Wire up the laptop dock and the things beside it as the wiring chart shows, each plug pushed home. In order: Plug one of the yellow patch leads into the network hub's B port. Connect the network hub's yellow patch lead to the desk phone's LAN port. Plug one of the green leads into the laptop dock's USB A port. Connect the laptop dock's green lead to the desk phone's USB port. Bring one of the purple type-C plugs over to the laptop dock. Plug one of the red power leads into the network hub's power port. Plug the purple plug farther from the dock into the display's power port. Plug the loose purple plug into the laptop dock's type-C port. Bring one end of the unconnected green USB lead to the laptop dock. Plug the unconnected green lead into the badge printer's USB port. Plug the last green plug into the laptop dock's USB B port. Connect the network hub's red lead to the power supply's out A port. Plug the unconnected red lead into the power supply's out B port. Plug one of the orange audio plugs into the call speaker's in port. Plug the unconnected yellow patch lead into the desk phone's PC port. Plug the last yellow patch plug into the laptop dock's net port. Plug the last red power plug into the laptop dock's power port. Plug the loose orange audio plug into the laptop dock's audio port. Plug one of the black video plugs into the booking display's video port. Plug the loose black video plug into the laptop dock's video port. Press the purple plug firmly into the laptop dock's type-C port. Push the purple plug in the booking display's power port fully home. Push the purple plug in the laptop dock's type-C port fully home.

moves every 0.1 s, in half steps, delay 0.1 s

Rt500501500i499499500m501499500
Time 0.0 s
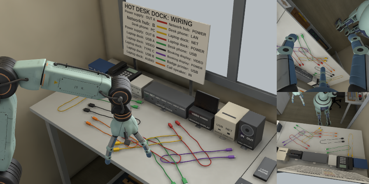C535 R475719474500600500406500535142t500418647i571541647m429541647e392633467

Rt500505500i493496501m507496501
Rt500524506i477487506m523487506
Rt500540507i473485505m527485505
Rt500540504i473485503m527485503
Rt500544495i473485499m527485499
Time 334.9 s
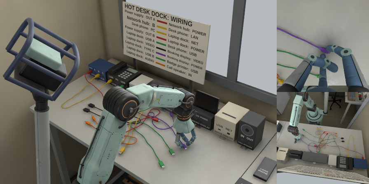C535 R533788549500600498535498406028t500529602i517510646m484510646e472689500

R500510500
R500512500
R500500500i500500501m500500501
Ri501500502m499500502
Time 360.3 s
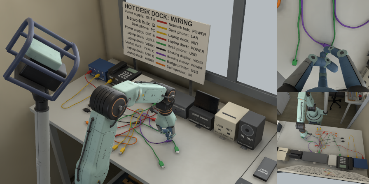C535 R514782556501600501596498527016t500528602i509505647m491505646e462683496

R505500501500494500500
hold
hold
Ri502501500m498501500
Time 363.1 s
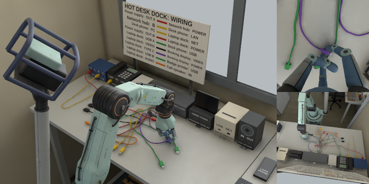C535 R514789557502600501595498532028t500529602i517510647m483510646e464684499

R500500500
hold
hold
hold
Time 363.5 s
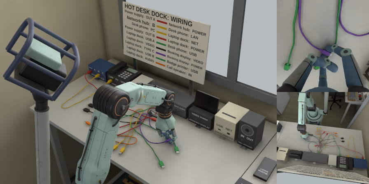C535 R514789558502600501595498532028t500528602i516510647m483510646e464685499

hold
hold
R502500499
R503498498
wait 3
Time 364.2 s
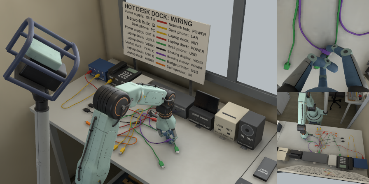C535 R514789557502600501595498532028t500528602i517510647m483510646e464685499

R502500499
R503500498
hold
hold
hold
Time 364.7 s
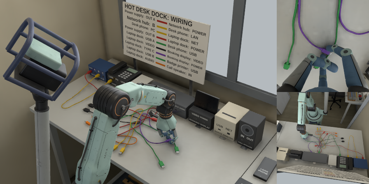C535 R515789557502600501595498532028t500529602i517510647m483510646e464685499

Ri494496500m506496500
hold
hold
Ri495498499m505498500
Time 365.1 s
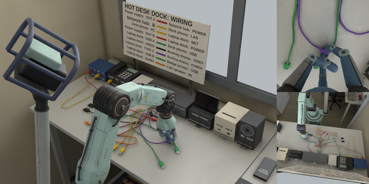C535 R515789557502600501595498532023t500528602i513507647m487507647e464685499

Ri493498498m508497499
Ri490497497m510497498
Ri488497496m512497496
Ri486498494m513498494
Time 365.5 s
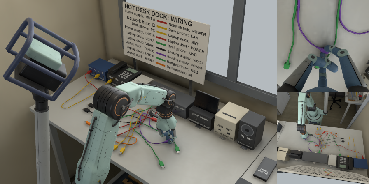C535 R515788557502600501595498532021t500528602i513506648m488505648e464685499

Ri485498493m514498492
hold
hold
hold
R500498500
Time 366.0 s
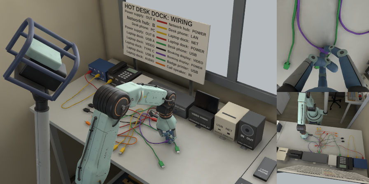C535 R515789557502600501595498532020t500528602i512505648m488505647e464685499

R500496500
R500492500
R500490500
R500488500
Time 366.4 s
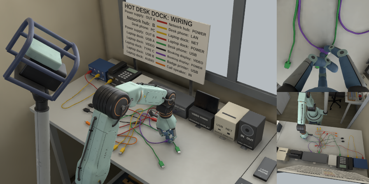C535 R515787557502600501595498532020t500529602i512505648m488505647e464684498

R500488500
R500492500
hold
hold
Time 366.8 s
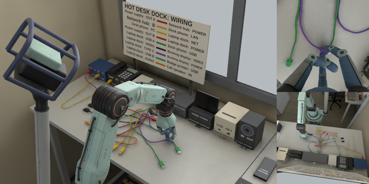C535 R515786557502600501595498532020t500528602i512505648m488505647e463684498

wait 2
R504498495
R507496489500502500500
R512492481498512501500
R516492477499522503500
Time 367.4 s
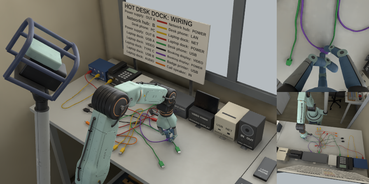C535 R515785556502600501595498532020t500529602i512505648m488505647e463684497

R516494477500532504500
R515496478499538505500
R516496479498542504500
R515498482500544504500
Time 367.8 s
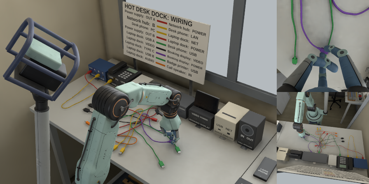C535 R519784551499600500600501509020t500528602i512505648m488505647e464683496

R513498483500544504500
R513498483500542504500
R513498483501544506500
R513498483503544505500
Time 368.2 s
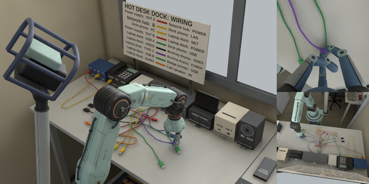C535 R522783547496600501597505476020t500528602i512505648m488505647e465684495

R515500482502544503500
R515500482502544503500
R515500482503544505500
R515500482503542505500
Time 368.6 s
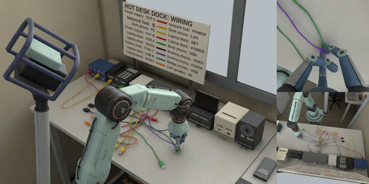C535 R525783543493600505583509445020t500529602i512505648m488505647e466683494

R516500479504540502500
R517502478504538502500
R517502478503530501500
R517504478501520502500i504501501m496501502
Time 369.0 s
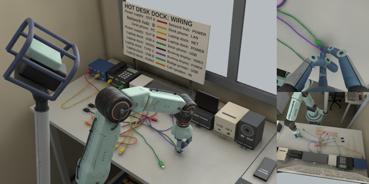C535 R528783539492599510562513423013t500528602i506505645m494505645e466683492

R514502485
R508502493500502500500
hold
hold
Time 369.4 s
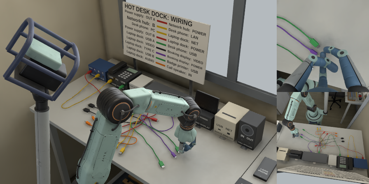C535 R531784536492599511554514417017t500529602i509506646m491505646e467683492

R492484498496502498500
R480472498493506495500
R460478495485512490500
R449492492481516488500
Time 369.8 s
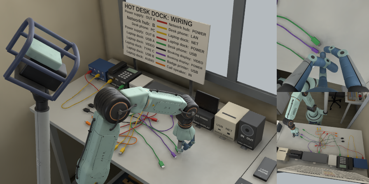C535 R529780535495599509553510416018t500528602i510506646m490506646e464682490

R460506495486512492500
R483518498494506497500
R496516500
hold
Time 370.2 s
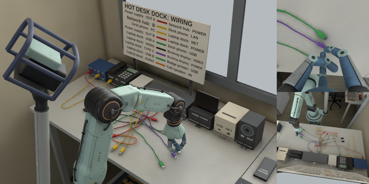C535 R521781534501600499546498411018t500528602i510506646m490506646e459680488

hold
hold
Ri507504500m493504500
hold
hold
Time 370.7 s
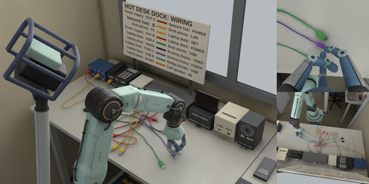C535 R521782534501600499545498411020t500529602i511506646m489506646e459680489

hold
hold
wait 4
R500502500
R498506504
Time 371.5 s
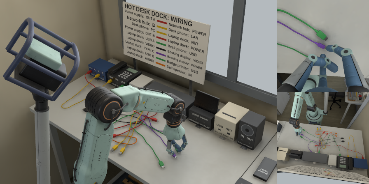C535 R521782534501600499546498411028t500529602i517510646m484510646e459680489

R497508506498500501500
R497508506
R497506506
R496506505
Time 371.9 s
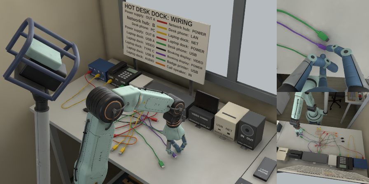C535 R521784535501600498546498411028t500529602i517510646m484510646e460680490

R496508505
R495508507
R495508507
R497508506
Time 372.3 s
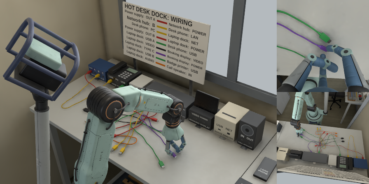C535 R520785536501600498545498411028t500528602i517510646m484510646e460680490

R499508505
R499508503
R500508500
R500508500
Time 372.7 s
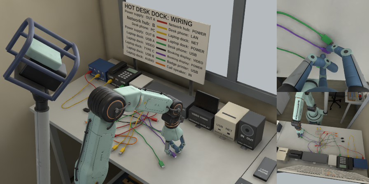C535 R519787537501600498546498411028t500529602i517510646m484510646e461681491

R500510500
R500510500
R500508500
R500500500
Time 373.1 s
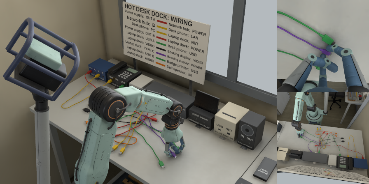C535 R519789537501600498545498411028t500528602i516510646m484510646e462681492

Ri500500501m500500501
hold
hold
hold
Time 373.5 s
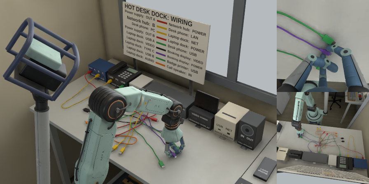C535 R519789537501600498546498411028t500529602i517510647m484509647e461681492

Rm499500500
hold
R499500498i500500499
Rm499501499
Rm500500499
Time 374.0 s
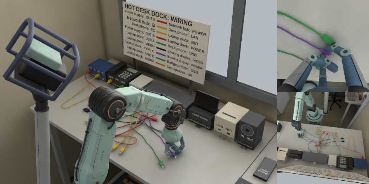C535 R519789537501600498546498411028t500528602i516509647m483509647e461681492

Rm501500500
hold
hold
Ri500500501
Ri492496501m508495500
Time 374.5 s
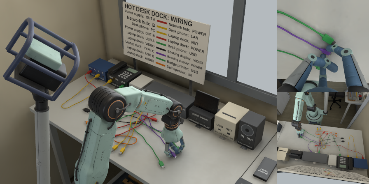C535 R519789537501600498545498411028t500528602i516509646m484509647e461681492

hold
Ri491495499
Ri489494497m508496498
Ri486493495m512496496
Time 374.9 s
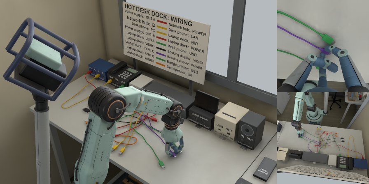C535 R519789537501600498545498411021t500529602i512506648m487506648e461681491

Ri483493493m516496494
Ri482495491m519496492
Ri480497489m522497490
Ri480500489m525498487
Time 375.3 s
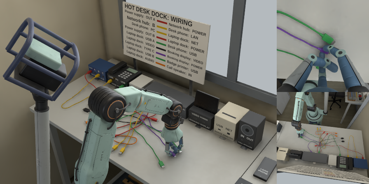C535 R519788537501600498545498411019t500528602i511503648m488504648e461681491

Ri480503490m526500486
hold
hold
hold
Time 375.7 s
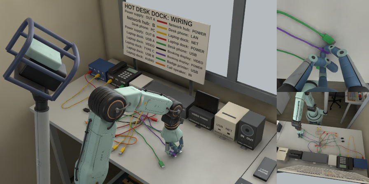C535 R519789537501600498546498411020t500528602i513505648m490506648e461681491

R500500500
R500496500
R500490500496502498500
R501486502493502495500
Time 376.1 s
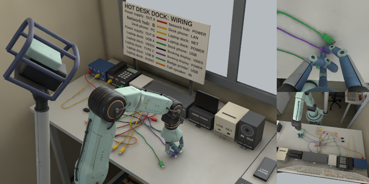C535 R519788537501600498545498411021t500529602i513506649m491507648e461681491

R502486508490502494500
R505488516490504494500
R509492527490504494500
R514494536490502494500
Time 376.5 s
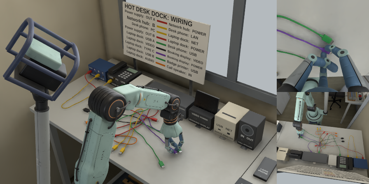C535 R520785539505599490543489410021t500528602i514507649m491507647e461681492

R516498539494502497500
R515500538497500499500
R513500534
R510502524
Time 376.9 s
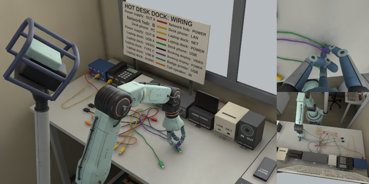C535 R523785548506599486542484411021t500528602i514507649m491507647e465685499

R504502507
R500502493
R499504487
R499504491
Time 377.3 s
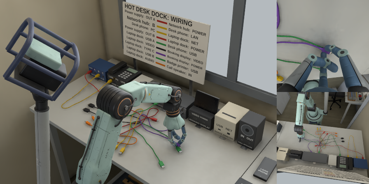C535 R524785549507599486542484411021t500529602i514507649m491507647e467686500

R500504496
R499504498
R500504500
hold
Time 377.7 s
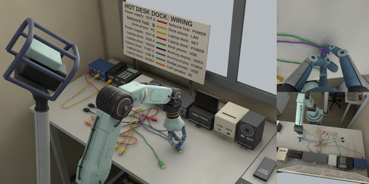C535 R524786548507599486542485411021t500528602i514507649m491507647e466686500

hold
Ri502501500m494503500
Ri504502500m490506500
Ri504503500m488507500
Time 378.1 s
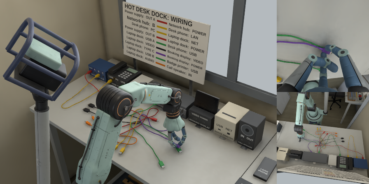C535 R524786548507599486542484411023t500529602i515507649m489509647e466686500

hold
Ri500501499m499499500
Rm503497500
Ri499500498m504496499
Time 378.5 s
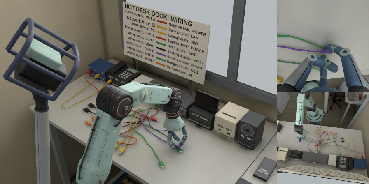C535 R524786548507599486542484411031t500529602i517509648m481513647e467686500

hold
hold
Rm500499500
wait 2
R499498498498492497500
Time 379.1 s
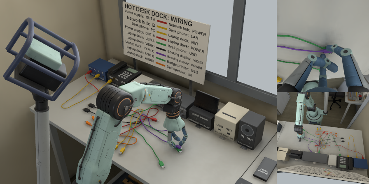C535 R524786548507599486542484411028t500528602i517509647m483510646e467686500

R497498499495482496500
R497498499493474495500
R497498499492470493500
R496498498492470493500
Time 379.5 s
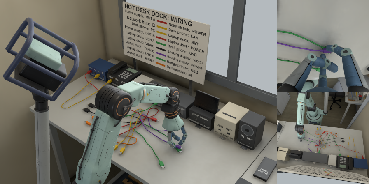C535 R524786547511598484552480417028t500528602i517509647m483509646e465685500

R496500498493468492500
R498502497493468492500
R496504498491468492500
R496506498492472493500
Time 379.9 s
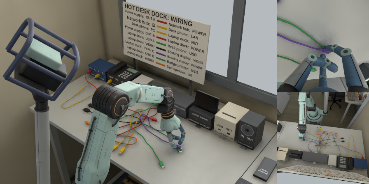C535 R523786547521596482569473433028t500529602i517509647m483509646e463684498

R498506497494476494500
R499502498496486498500
R500500500499496498500
hold
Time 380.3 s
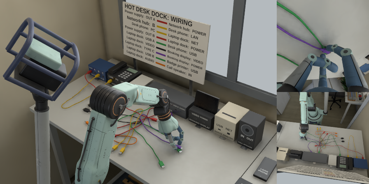C535 R523787546528594481578467448028t500528602i517509647m483509646e462683498

hold
R500500500501500502500
R503500501504506507500
R505500501506510510500
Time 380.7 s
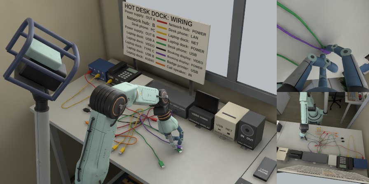C535 R523787546528594482578467448028t500529602i517509647m483509646e461683498

R505502501505506509500
R502502499502502503500
R500502500
R500504500
